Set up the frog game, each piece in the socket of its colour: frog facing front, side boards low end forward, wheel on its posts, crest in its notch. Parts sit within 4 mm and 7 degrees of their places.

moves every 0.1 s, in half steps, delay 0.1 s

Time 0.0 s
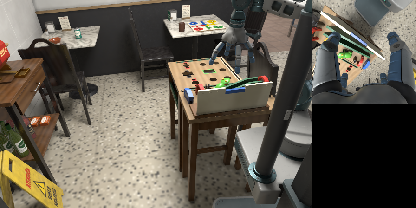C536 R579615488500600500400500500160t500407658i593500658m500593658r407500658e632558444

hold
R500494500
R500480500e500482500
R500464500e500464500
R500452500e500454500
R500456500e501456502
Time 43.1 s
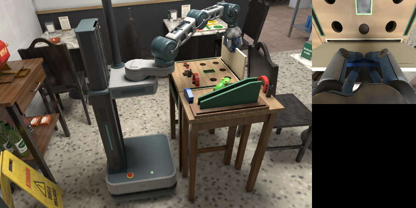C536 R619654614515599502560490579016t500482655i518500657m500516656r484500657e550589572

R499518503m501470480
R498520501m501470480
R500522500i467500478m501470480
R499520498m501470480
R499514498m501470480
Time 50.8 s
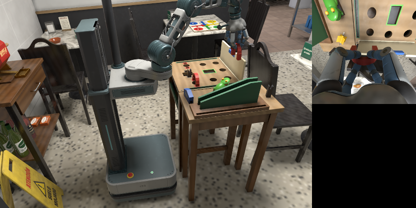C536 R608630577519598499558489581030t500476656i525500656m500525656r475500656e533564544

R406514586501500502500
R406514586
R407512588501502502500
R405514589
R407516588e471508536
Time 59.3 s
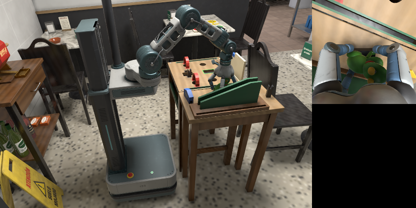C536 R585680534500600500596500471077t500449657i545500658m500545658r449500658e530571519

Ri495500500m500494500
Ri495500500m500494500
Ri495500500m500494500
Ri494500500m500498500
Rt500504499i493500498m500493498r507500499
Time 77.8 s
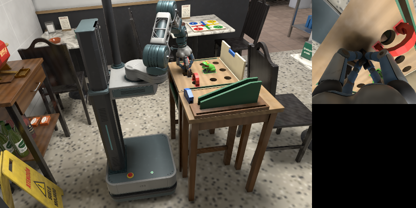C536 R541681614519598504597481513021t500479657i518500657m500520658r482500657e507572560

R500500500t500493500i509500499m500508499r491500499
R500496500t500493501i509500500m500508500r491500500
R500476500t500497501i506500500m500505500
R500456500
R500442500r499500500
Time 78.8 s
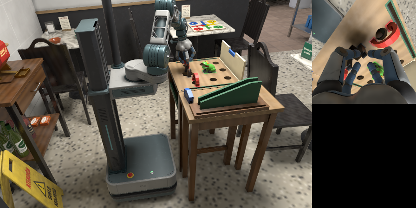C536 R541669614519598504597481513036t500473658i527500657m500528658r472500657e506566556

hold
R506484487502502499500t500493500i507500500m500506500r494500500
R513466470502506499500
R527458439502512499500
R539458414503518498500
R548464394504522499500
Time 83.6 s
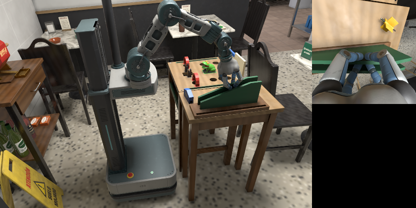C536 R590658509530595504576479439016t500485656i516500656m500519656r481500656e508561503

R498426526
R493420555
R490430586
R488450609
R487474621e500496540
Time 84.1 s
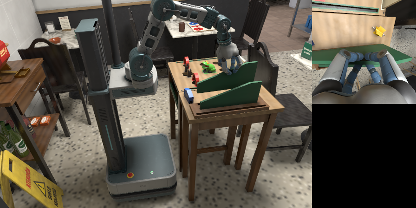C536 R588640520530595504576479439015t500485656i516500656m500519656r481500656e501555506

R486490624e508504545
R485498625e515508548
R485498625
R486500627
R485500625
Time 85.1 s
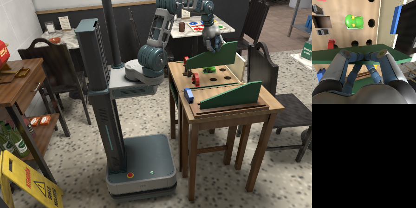C536 R580637585530595504576479439015t500485656i515500656m500519656r481500656e510558535

R486500624
R485500623e523534593
R485500623
R483500624
R486502627
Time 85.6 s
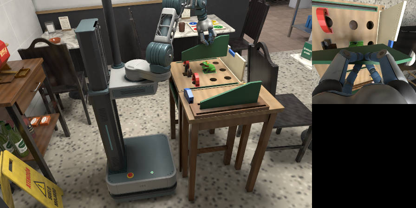C536 R576638617529596504576479439015t500485656i515500656m500519656r481500656e517565558

R485510625
R484518621
R486536610
R488562594
R493572565
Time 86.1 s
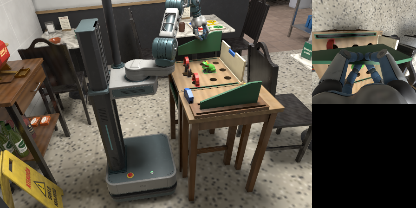C536 R572642649529596504576479439015t500485656i515500656m500519656r481500656e519574586

R497566531
R498548508
R499528498
R499512498
R500504500
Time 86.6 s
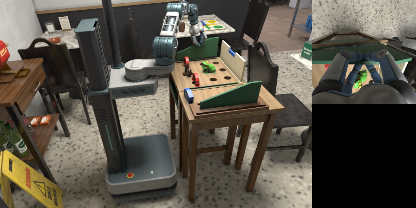C536 R570657658530595504576479439015t500485656i515500656m500519656r481500656e520583594

hold
hold
hold
hold
hold
R500506500498500501500
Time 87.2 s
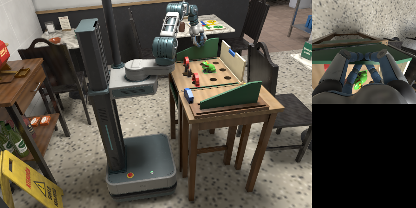C536 R570658658530595504576479439015t500485656i515500656m500519656r481500656e520583594

R500518500497502502500
R500526500
R500528500e503520505
R499524498e502520499
R499522498
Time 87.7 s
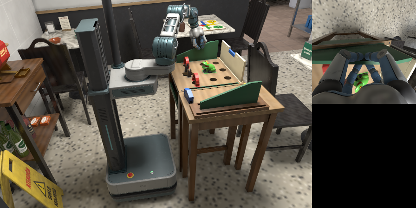C536 R570664658529596502576479438015t500485656i515500656m500519656r481500656e521586596

R499514498
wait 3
R500500500t500514492i478500486m499476486r523500486
R500498500t500505498i492500496m500492496r508500496
Rt500499500i501500500m500501500r499500500
Rt500497500i503500500m500503500r497500500
Rt500495500i505500500m500505500r495500500
Rt500488500i512500500m500510500r490500500
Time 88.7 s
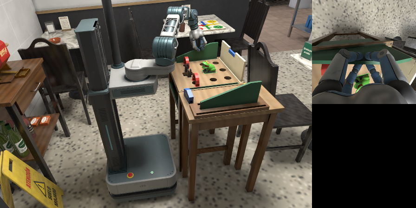C536 R570666658529596502576479438020t500482656i518500657m500522657r478500657e521588595

Rt500487501i513500501m500511501r489500501
R500492500t500489501i512500501m500510501r490500501
R500474500t500491501i509500501m500507501
R500458500r496500500
R499448498t500497500
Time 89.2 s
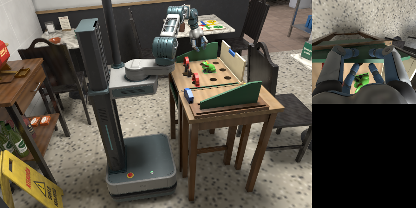C536 R570664658529596502576479438048t500467657i533500657m500534657r466500658e521587595

R502446484498500501500
R507450452499500503500
R511458418499500506500
R515466389
R516474379499500506500
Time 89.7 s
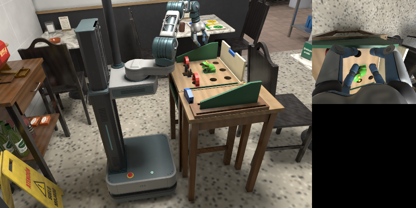C536 R572651649527596502576480439053t500464657i536500658m500536658r464500657e521578587

R514482376498500508500
R515486375498500508500
R515488375498500508500
R517488374500502507500e490478406
R517490374500502507500e488484410
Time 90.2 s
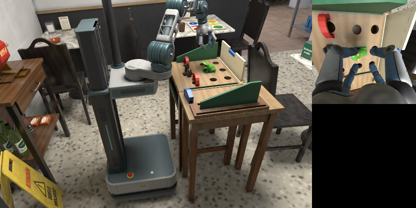C536 R576646617522598501577483439053t500464657i536500658m500536658r464500657e520568560

R517492374498500508500
R515492375498500508500
R515492375498500508500
R517490374500500507500
R517490374500500507500
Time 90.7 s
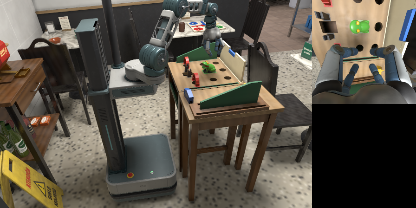C536 R580644584516599501578488439053t500464657i536500658m500536658r464500657e517563538

R517492374498500508500
R517492374498500508500
R515492375500500507500e496502443
R515492375500500507500e494508444
R517492374500500507500
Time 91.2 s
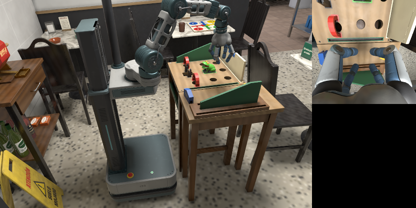C536 R585642551510600501579493439053t500464657i536500658m500536658r464500657e515560521

R517496374497500507500
R517498374497500507500
R515502375499502506500
R516506379500502507500
R514514395499500506500
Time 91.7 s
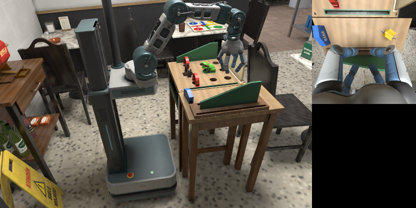C536 R589640518504600500579497439053t500464657i536500658m500536658r464500657e517562508

R510522421498500504500
R506526451
R505522478498500501500
R503514493
hold
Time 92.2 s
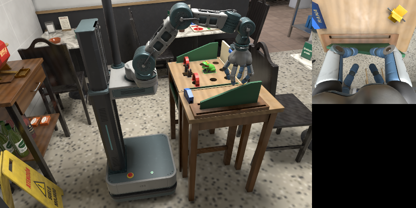C536 R592646499500600500579500439053t500464657i536500658m500536658r464500657e521565501

hold
R498500501
hold
Rt500503500i496500500m500496500r503500500
R500510500t500505500i494500500m500495500r505500500
R500524500m500495500e501512497
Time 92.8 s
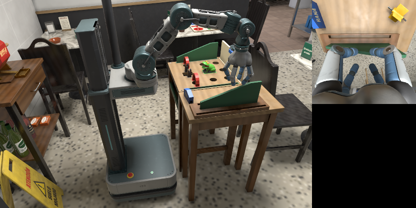C536 R592646499500600499579500439050t500465657i534500658m500534658r465500657e521565502

R498540501t500505500i494500500m500495500r505500500
R498550501t500505500i494500500m500495500r505500500
R500554500t500505500i494500500m500495500r505500500
R500552500t500505500i494500500m500495500r505500500
R500542500502500499500t500505500i494500500m500495500r505500500
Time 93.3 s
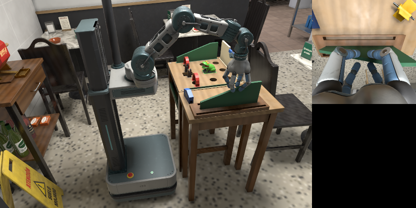C536 R592658499500600499579500439035t500473657i525500658m500527658r472500657e523569501

R498530501t500505500i494500500m500495500r505500500
R500516500t500505500i494500500m500495500r505500500
R500506500t500505500i494500500m500495500r505500500
Rt500505500i499500500m500499500r505500500
Rt500505500i500500499r500500499
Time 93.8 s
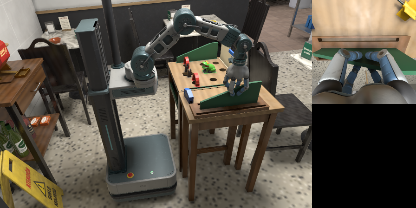C536 R592664499500600500579500439022t500481658i518500658m500521658r478500658e525571501

Rt500506497i488500494m500488495r510500495
Rt500513492i474500486m500475487r523500488
Rt500520486i465500477m500465477r533500479
Rr532500479
Rt500518489i468500478m500467478
Rm500468479
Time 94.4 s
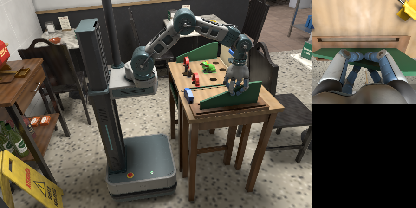C536 R592664499500600500579500439015t500484655i516500657m500519657r481500656e525571501

hold
hold
R500496500
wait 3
R500482500i468501479m500467478r531501480
R501462502
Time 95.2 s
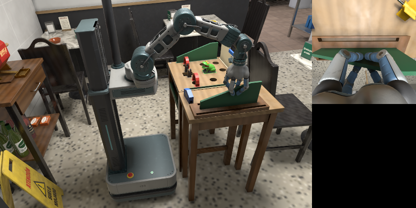C536 R592663499500600500579500439016t500484655i516500657m500519657r481500656e525571501

R499448510
R497446524
R493452555
R490460586e489488534
R488472609
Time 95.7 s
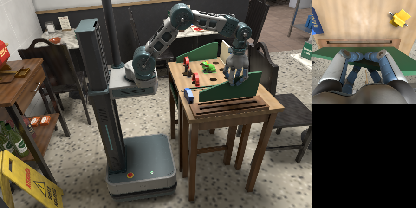C536 R591651507501600500579500439015t500484655i516500657m500519657r481500656e522566503

R486480613t500517490i468501479r531501480
R486488617i468501479r531501480
R487492619i468501479r531501480
R486500617i468501479r531501480
R485510615i468501479r531501480
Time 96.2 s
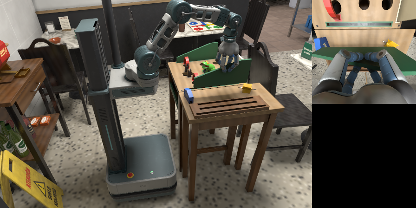C536 R587647537501600500579499439016t500484655i516500657m500519657r481500656e520563515

R487526604i468502479r531502480e515514548
R489540589i468502479r531502480e516522542
R492546553i468502479r531502480
R497544524i468502479r531502480
R499532506i468502479r531502480
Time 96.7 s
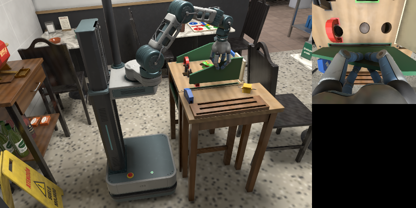C536 R584657559500600499579499439016t500484655i516500657m500519657r481500656e524566527

R500518500i468502479r531502480
R500506500i468502479r531502480
Ri468502479r531502480
Rt500517491i468502479r531502480
Ri468502479r531502480
Ri468502479r531502480
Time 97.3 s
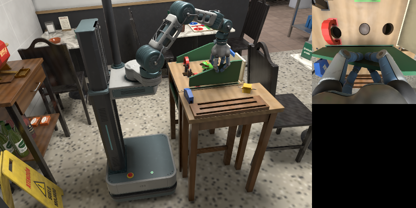C536 R584660559500600500579500439016t500484656i516500657m500519657r481500656e525568528

R499502498i468502478m500467477r531502479
R499508498499500498500i468502478r531502479
R499514498498498497500i468502478r531502479
R498518501i468502479r531502480
R498522501i468502479r531502480
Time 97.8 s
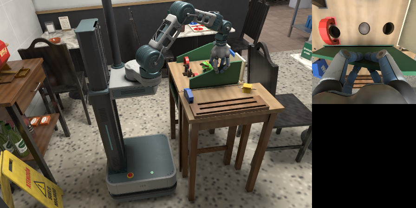C536 R584663559502600499580498440016t500484656i516500657m500519657r481500656e525568528

R500524500i468502479r531502480
R500522500i468503478r531503479
R500518500i468503478r531503479
R499512498i468503479r531503480
Ri468503479r531503480
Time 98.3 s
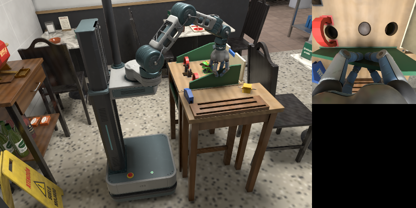C536 R584669559502600499580498440016t500484656i516500657m500519657r481500656e526570529

R500500500i468503479r531503480
Ri468503478r531503479
Ri468503479r531503480
Rt500513493i475502485m500474484r524502486
Rt500504498i491501496m500491496r509501496
R500498500t500499500i501500500m500501500r499500500
Rt500497500i503500500m500503500r497500500
Rt500495500i505500500m500505500r495500500
Rt500489501i513500500m500510500r490500500
Rt500488501i514500499m500510499r488500500
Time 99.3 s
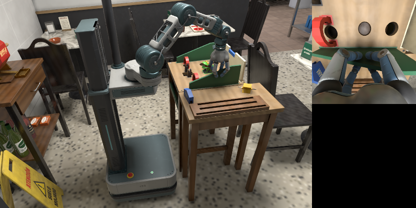C536 R584669559502600499580498440025t500479656i520500657m500523658r477500657e526570529

Rt500492501i509500500m500505500r495500501
Rt500498500i502500500
hold
R500502500t500501500m500499500
hold
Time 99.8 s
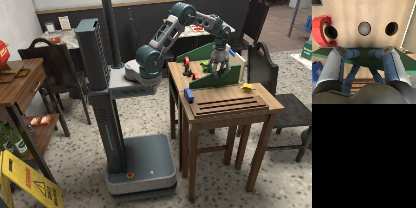C536 R584669559502600499580498440041t500470657i530500657m500530657r470500658e526570529

hold
hold
R500480500t500488500i512500500m500512500r488500500
R500462500t500479500i521500500m500521500r480500500
R498450501m500519500
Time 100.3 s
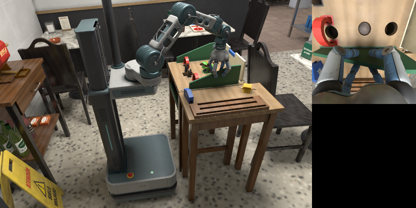C536 R584666559502600499580498440051t500465657i535500658m500535658r465500658e526570529

R500446500
R507440496500504500500
R518438488500508500500
R547446474498518501500
R579460460499528503500e549526494
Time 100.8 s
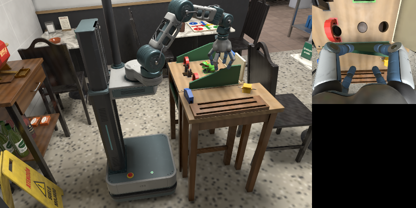C536 R586651557502600499577498437082t500450657i550500657m500550658r450500658e523565527

R600486448502534503500
R604508440501538502500
R604528443501538502500
R600544448500536500500
R583564455500530500500
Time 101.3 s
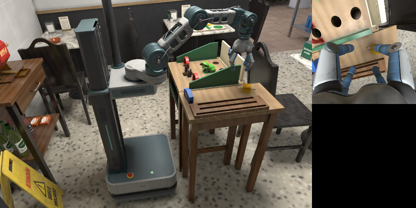C536 R612651544499600500553500415082t500450657i550500657m500550658r450500658e541575526

R562578464500522500500
R537576480501514497500
R518562491
R505540497499502498500
R502522499e503516501
